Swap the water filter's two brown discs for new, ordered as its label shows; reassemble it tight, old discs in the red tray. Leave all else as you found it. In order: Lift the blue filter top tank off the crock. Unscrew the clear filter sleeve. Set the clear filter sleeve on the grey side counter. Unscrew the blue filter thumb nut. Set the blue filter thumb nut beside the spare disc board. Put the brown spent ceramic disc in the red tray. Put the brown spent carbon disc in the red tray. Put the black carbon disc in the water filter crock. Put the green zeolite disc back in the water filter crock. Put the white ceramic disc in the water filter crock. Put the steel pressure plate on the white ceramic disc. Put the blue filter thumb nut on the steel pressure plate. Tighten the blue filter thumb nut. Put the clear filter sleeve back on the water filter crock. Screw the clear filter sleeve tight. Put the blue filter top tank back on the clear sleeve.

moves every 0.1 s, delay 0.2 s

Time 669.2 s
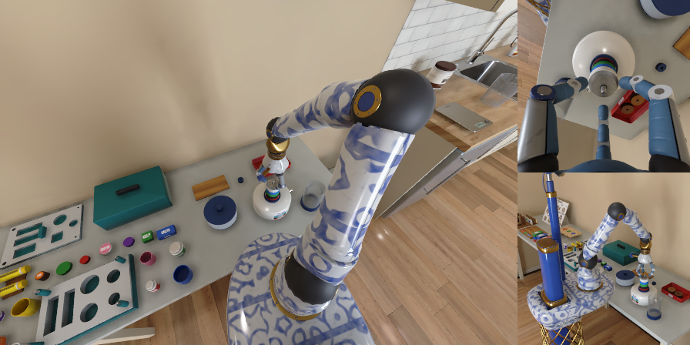C553 R514658363500600500458500591054t500465646i530517646m470517646e544542310 E483553

R476499521500473500500
R470515527499465500500
R468525529500460500500e505534549
R468531528501458501500
R469534527501458501500
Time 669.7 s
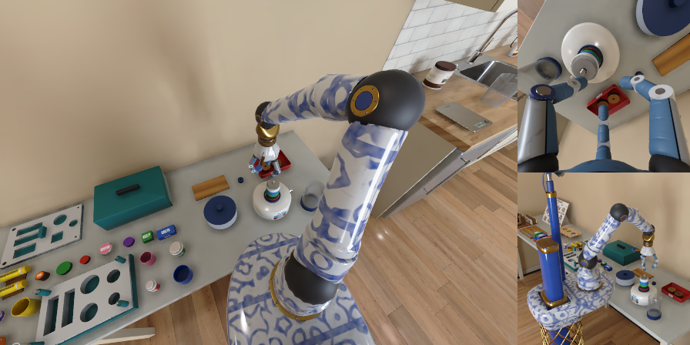C553 R505653372501600499426501568055t500464646i531517646m469517646e544546317 E483553

R470536525501458500500
R471538524501458500500
R474539523501458501500
R475541522501458501500e488547529
R478542520502459501500
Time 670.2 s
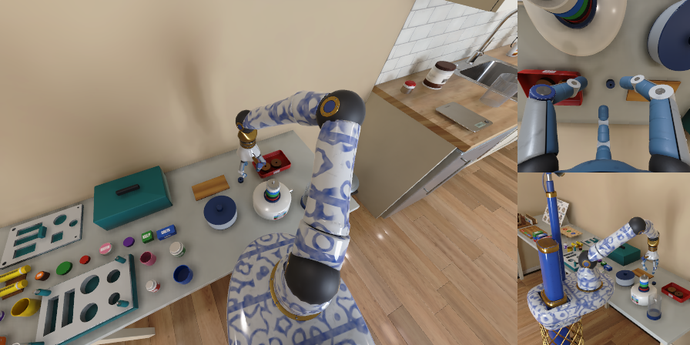C553 R487674388501600499401501488055t500464646i531517646m469517646e539573344 E483553

R482541516502463501500
R488533510501475501500
R494523505501487500500
R498512502
hold
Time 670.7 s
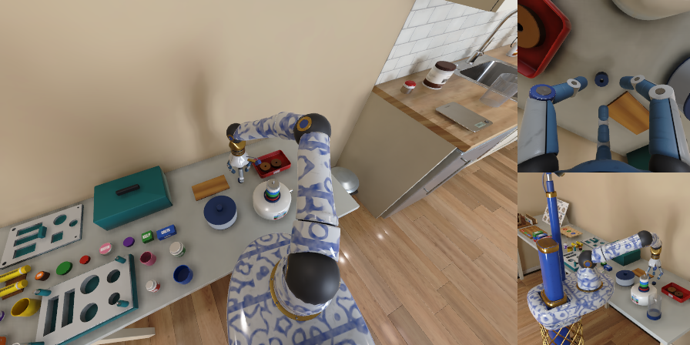C553 R478693396500600499425499434055t500464646i531517646m469517646e534591353 E483553

hold
hold
hold
R501510500t500504500i496498500m504498500
R501520500
